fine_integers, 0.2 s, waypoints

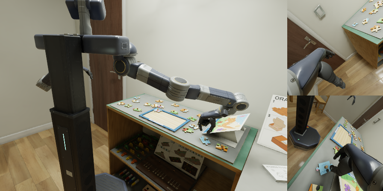R 203 -646 76, 2 4 -100, 29 96 5, 12, tips 15 28 124, 15 65 125, 6 43 74, -10 40 66, -22 39 60. L 401 408 194, 3 -2 -100, -91 42 -4, 96, tips 15 12 123, 21 -106 124, 4 -106 125, -13 -107 122, -28 -104 102. Base. Camera -618 -635 518, 86 39 -32, 42 -91 4
20252,-64574,7596,4554,30948,707,1168,1487,2772,12414,1528,6536,12540,616,4343,7412,-993,4022,6589,-2151,3890,5963,40122,40805,19383,-16783,26332,-492,9600,1504,1202,12308,2110,-10567,12423,399,-10621,12530,-1255,-10689,12155,-2815,-10437,10222,0,0,0

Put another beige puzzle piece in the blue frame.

19665,-65721,6116,4783,30981,631,1218,1468,2756,12414,1579,6536,12550,657,4351,7352,-994,4023,6569,-2134,3891,5899,40135,40804,19358,-16792,26338,-510,9600,1502,1200,12308,2110,-10567,12423,399,-10621,12530,-1255,-10690,12154,-2815,-10437,10222,-7,-2,0
